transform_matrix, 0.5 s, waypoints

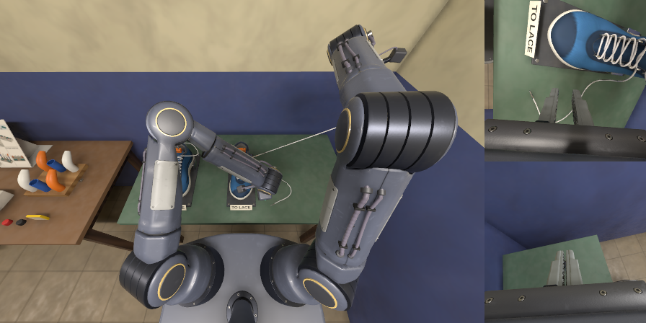R 479 -396 476, -9 -64 -77, -99 14 0, 3. L 374 -77 157, 37 3 -93, 92 13 37, 20. Base. Head 0 54. Camera 46 -1 803, 59 0 -81, 0 -100 0
right matrix: -0.105 -0.991 -0.086 0.479 -0.760 0.136 -0.635 -0.396 0.641 -0.001 -0.767 0.476; gripper: 0.003
left matrix: -0.135 0.917 0.374 0.374 0.991 0.134 0.029 -0.077 -0.024 0.375 -0.927 0.157; gripper: 0.020
base: 0.000 0.000 0.000
head: 0.000 0.942

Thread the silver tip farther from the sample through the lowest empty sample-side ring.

right matrix: -0.105 -0.991 -0.087 0.479 -0.759 0.137 -0.636 -0.396 0.642 -0.001 -0.767 0.476; gripper: 0.000
left matrix: -0.417 0.908 0.041 0.361 0.909 0.417 0.011 -0.161 -0.007 0.041 -0.999 0.081
